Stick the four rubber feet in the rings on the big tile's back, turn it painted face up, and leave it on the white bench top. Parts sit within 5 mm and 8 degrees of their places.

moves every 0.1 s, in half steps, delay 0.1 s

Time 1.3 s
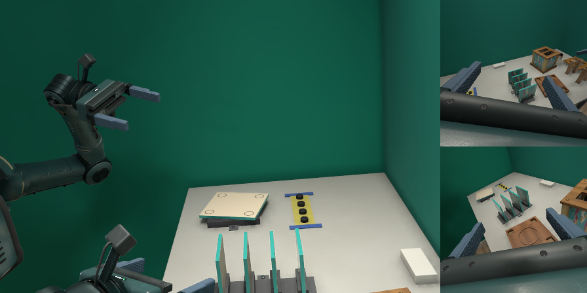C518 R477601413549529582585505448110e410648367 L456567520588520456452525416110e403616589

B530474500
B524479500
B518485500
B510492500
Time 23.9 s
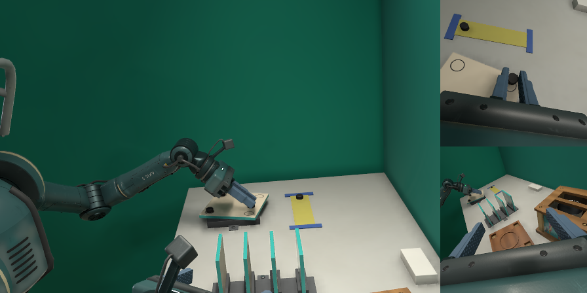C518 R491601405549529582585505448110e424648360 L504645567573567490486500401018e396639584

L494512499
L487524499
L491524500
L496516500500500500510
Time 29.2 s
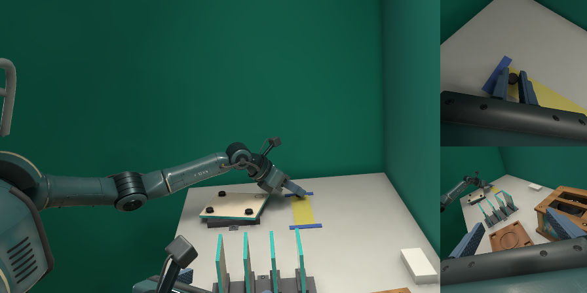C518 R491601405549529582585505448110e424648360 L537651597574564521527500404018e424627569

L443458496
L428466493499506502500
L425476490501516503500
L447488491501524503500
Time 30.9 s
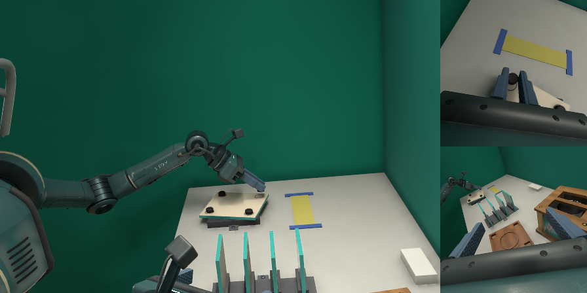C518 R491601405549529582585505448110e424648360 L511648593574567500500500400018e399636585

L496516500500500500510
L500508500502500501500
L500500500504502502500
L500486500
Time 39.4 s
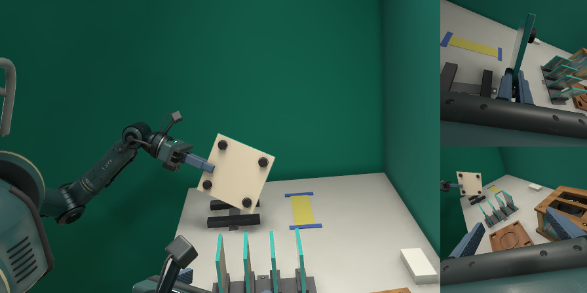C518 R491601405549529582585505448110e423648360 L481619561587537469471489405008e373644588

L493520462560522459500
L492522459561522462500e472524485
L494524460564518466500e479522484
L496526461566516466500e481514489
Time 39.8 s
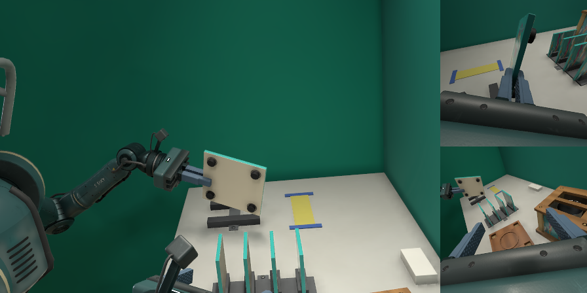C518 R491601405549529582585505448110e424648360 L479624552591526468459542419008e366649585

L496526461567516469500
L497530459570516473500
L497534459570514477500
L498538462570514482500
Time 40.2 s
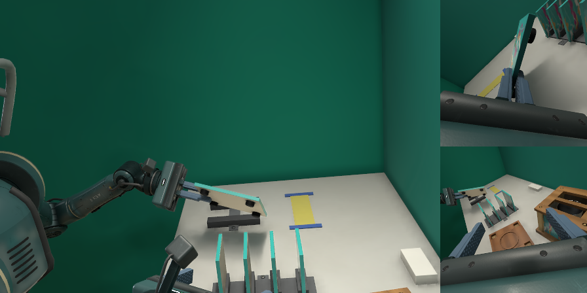C518 R491601405549529582585505448110e424648360 L479630543593522469466584457008e364649585

L499544464564514485500
L499548469553512489500
L498544479536508492500
L499536488520504496500
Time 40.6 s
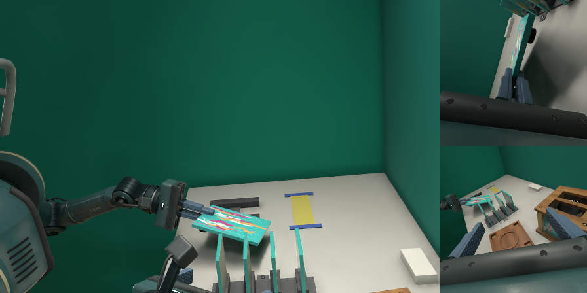C518 R491601405549529582585505448110e424648360 L478640536592527471473596502008e364649585

L500522496
L500510500501500498500
hold
hold
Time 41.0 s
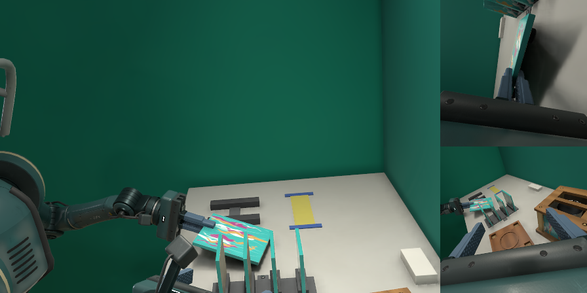C518 R491601405549529582585505448110e424648360 L478645535592527472474596508008e363650584

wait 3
L500496500
hold
L498496499
hold
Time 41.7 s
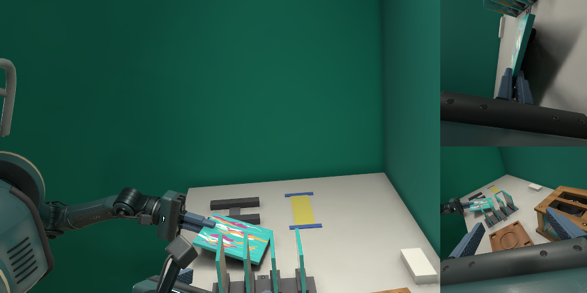C518 R491601405549529582585505448110e424648360 L478645535592528472474596508008e363650584

L500498500
L500500500
L498504499
L498508499
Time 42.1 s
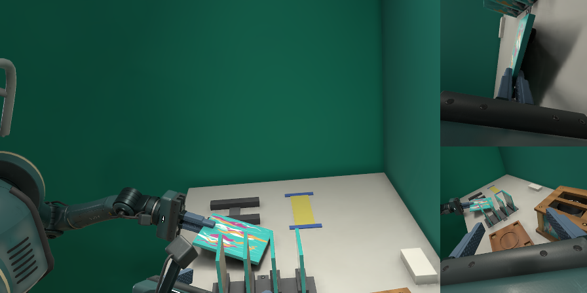C518 R491601405549529582585505448110e424648360 L478645535592528472474596508008e363650584

L498508499
L499508497501502498540
L498504499501502498540
L500502500500500500540
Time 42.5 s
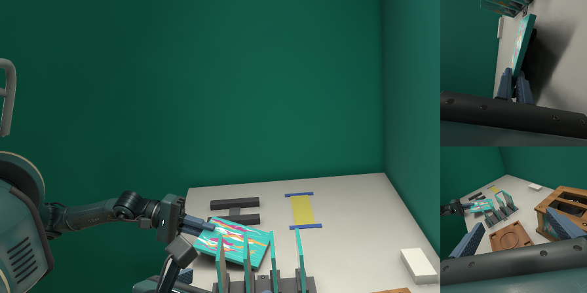C518 R491601405549529582585505448110e424648360 L478647535592527471474596509018e362650584

L500502500500500500540
L500500500500500500540
L500500500500500500534
hold
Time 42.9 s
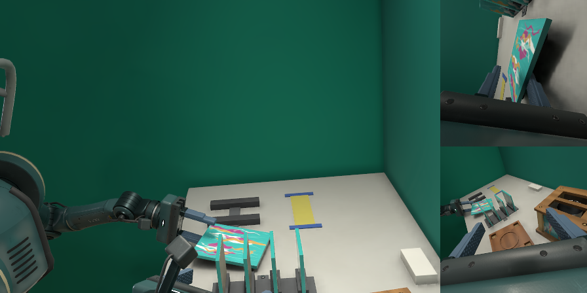C518 R491601405549529582585505448110e424648360 L478647535592527472474596509054e362650583

hold
hold
hold
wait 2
L503500499503500512500
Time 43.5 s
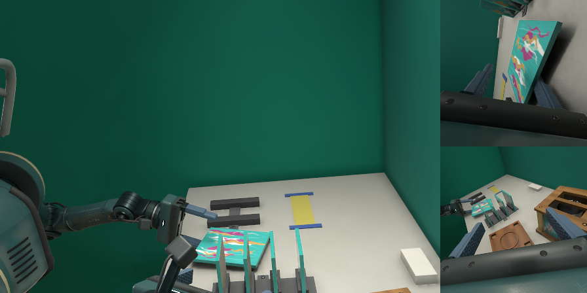C518 R491601405549529582585505448110e424648360 L478647535592527472474596509071e362650583

L503502497507500523500
L505502498508500530500
L505506498510500535500
L505506498512500536500
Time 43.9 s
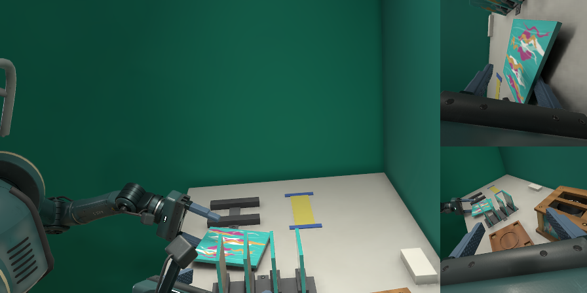C518 R491601405549529582585505448110e424648360 L479648535586545474458590513071e373646587

L506506496510500535500
L503508497508500535500
L498508499509500533500
L490506502508500526500
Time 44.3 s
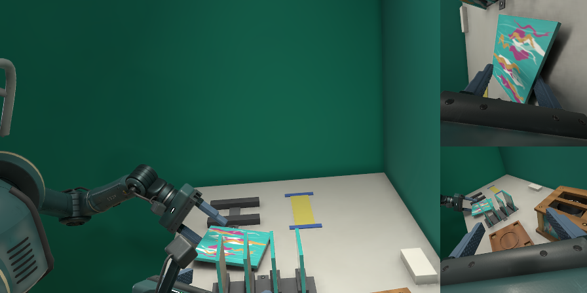C518 R491601405549529582585505448110e424648360 L480649534570568478435574520071e387642586

L485502504504500515500
L480498506501500507500
L474490508
L473474507
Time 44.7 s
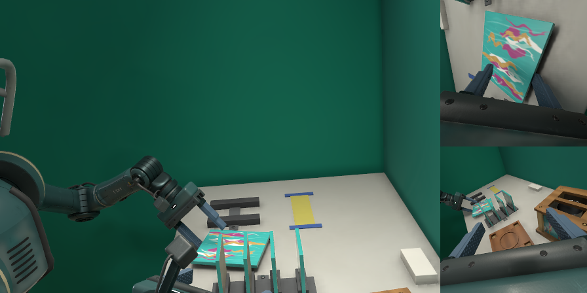C518 R491601405549529582585505448110e424648360 L476649535563575481428566522070e387640588

L475460506
L480450504
L485446504500502500500
L490458502
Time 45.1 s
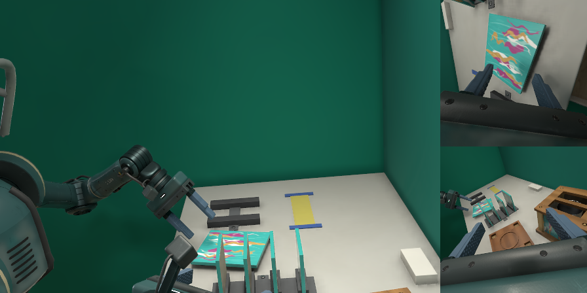C518 R491601405549529582585505448110e424648360 L471640537563575481428566522070e387635590

L495472502
L497486501
hold
hold
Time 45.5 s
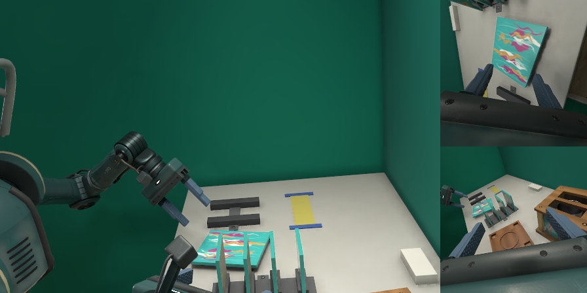C518 R491601405549529582585505448110e424648360 L470635537563575480428566523070e388633591

hold
hold
L500502500
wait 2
L502500501
hold
L501500498
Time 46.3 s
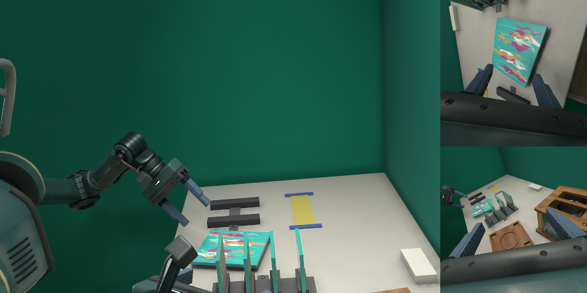C518 R491601405549529582585505448110e424648360 L470635537563575480428566523070e388634591

hold
L500500500
hold
hold
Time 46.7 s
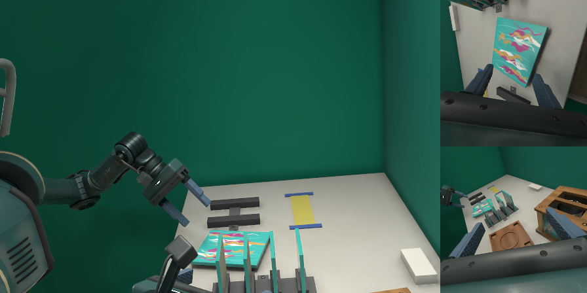C518 R491601405549529582585505448110e424648360 L470635537563575480428566523070e388634591

hold
hold
hold
hold
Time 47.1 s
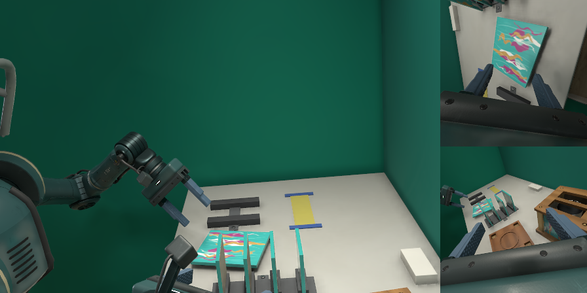C518 R491601405549529582585505448110e424648360 L470635537563575480428566523070e388634591

hold
hold
hold
hold
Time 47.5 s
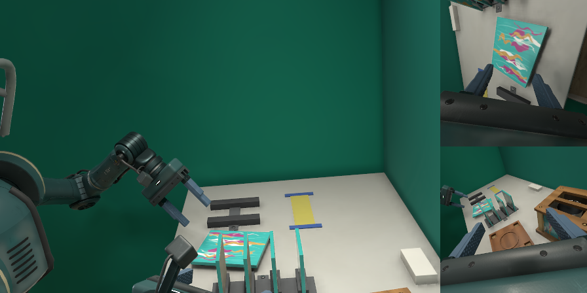C518 R491601405549529582585505448110e424648360 L470635537563575480428566523070e388634591

done
